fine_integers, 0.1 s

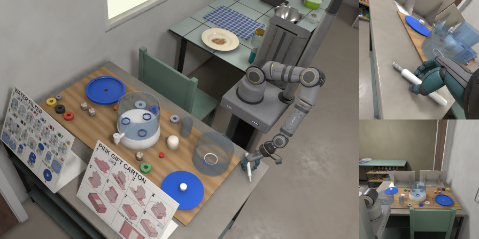R 345 215 14, 15 12 -98, 62 -78 0, 28, tips 12 18 104, 19 58 105, 5 58 105. Base. Camera 1314 358 1317, -57 -34 -75, -62 78 11
34458,21534,1445,-28983,-10069,-2708,2764,1207,1765,10431,1945,5755,10515,479,5822,10532,0,0,0

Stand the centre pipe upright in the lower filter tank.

34430,21568,1429,-29003,-10076,-2646,2927,1211,1796,10491,1943,5977,10512,476,6012,10535,23,-2,0
